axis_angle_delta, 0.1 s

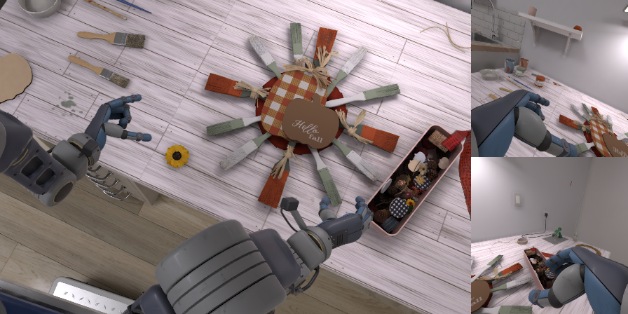R 628 -442 190, 70 7 -71, 24 -96 15, 47, tips 13 9 105, 18 69 106, 3 70 105, -10 70 102. L 673 -18 198, 49 -78 -39, -82 -56 9, 54, tips 13 6 104, 13 -85 105, 5 -37 63, -9 -34 56. Camera 384 -303 1093, 29 9 -95, 30 -95 0

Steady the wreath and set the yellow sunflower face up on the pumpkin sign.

right position: 2.6 0.3 -3.7; rotation: 0.10 0.04 0.99 9.6; gripper: 4.8; thumb: -0.1 0.0 0.0; index: 0.0 0.0 0.1; middle: 0.0 0.0 0.0; ring: 0.0 0.0 0.0
left position: -0.7 -0.6 -4.8; rotation: 0.93 0.30 -0.22 6.7; thumb: 0.0 0.0 0.0; index: 0.0 0.0 0.0; middle: 0.0 0.0 0.1; ring: 0.0 0.0 0.0
